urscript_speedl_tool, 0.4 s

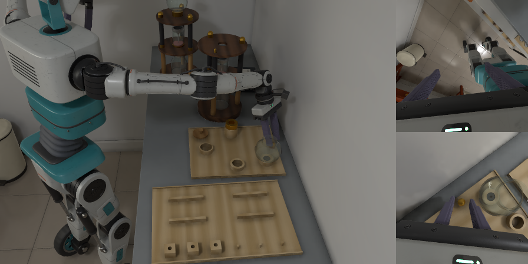R 299 937 1115, 25 94 -22, -66 0 -75, 42. L -498 640 1461, -17 97 -20, 75 0 -67, 128. Base. Camera 984, 0 63 78, 100 0 0

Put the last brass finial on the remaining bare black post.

speedl(in_tool([-0.016, 0.001, 0.043, 0.00, 0.03, 0.00]), a=5) # right
rq_move(172) # right
speedl(in_tool([0.000, 0.000, 0.000, 0.00, 0.00, 0.00]), a=5) # left
rq_move(0) # left
set_base([0.000, 0.000, 0.000])
